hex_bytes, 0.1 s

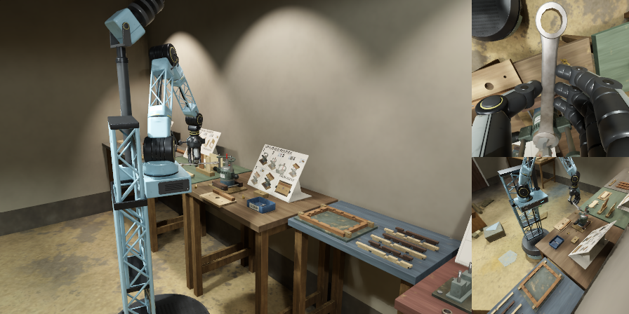R -262 530 2086, -2 100 6, -26 -6 96, 17, tips 0 -24 175, 30 15 177, 0 16 178, -30 16 178. Base. Camera 1564, 0 23 97, 100 1 0

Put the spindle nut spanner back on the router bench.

78371173D8007FA7DDFD3800800800800800800800800800800800800800800800
